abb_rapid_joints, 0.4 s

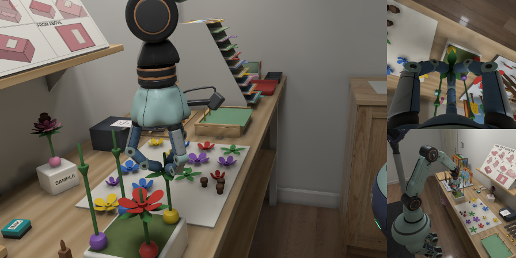R joints -25 24 105 -5 44 -54, 428 203 965, 1 0 -100, 13 99 0, 12, tips 0 -14 132, 12 6 132, -12 7 133. Torso joints 284. Base. Camera 191 677 1236, 34 -87 -36, -94 -33 -7
MoveAbsJ [-25.1,23.5,105.1,-4.8,44.2,-54.2], vmax, fine, tool0;
g_MoveTo 11.9;
Set_thumb [0.0,-14.4,132.5];
Set_index [11.9,6.3,132.3];
Set_middle [-12.2,6.8,132.8];
Set_torso [284.0];
Set_base [0.0,0.0,0.0];

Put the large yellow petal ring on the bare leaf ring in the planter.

MoveAbsJ [-25.1,23.4,105.0,-4.8,44.3,-54.2], vmax, fine, tool0;
g_MoveTo 19.8;
Set_thumb [0.0,-17.7,132.6];
Set_index [15.5,8.3,132.5];
Set_middle [-15.8,8.8,133.0];
